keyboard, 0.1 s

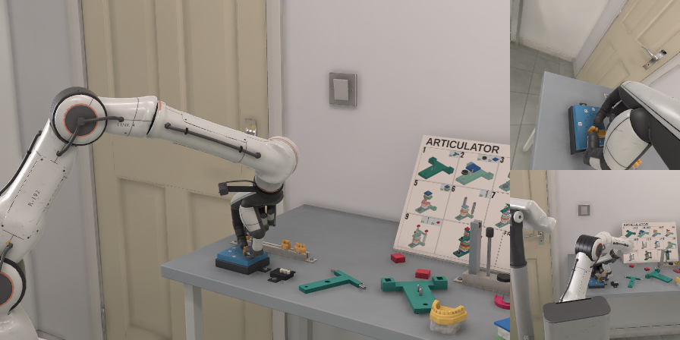R -31 657 1806, -1 100 5, -33 -4 94, 7, tips 23 46 154, 25 86 157, 9 63 91, -14 59 81, -31 59 73. Base. Camera 692, -1 25 97, 100 2 0

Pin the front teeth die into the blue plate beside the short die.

> d1 r7 x1 middle 0 -1 3 ring 0 0 2 little 0 -1 2
